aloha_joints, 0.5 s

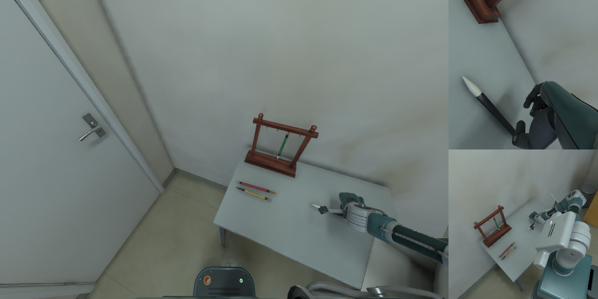R joints -5 83 -43 99 0 -45 83, 376 -542 58, -5 -41 -91, 95 -30 8, 14, tips 17 26 107, 18 67 108, 7 43 74, -10 40 66, -21 39 59. Torso joints 827. Base. Camera 129 -6 745, 66 1 -75, 1 -100 0
[-0.095, 1.441, -0.750, 1.736, 0.002, -0.790, 1.446, 0.15, 0.017, 0.026, 0.107, 0.018, 0.067, 0.108, 0.007, 0.043, 0.074, -0.010, 0.040, 0.066, -0.021, 0.039, 0.059, 0.827, 0.000, 0.000, 0.000]

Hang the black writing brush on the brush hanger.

[-0.096, 1.394, -0.757, 1.620, 0.074, -0.674, 1.449, 0.15, 0.017, 0.026, 0.107, 0.018, 0.067, 0.108, 0.007, 0.044, 0.074, -0.010, 0.041, 0.066, -0.021, 0.039, 0.059, 0.827, 0.000, 0.000, 0.000]
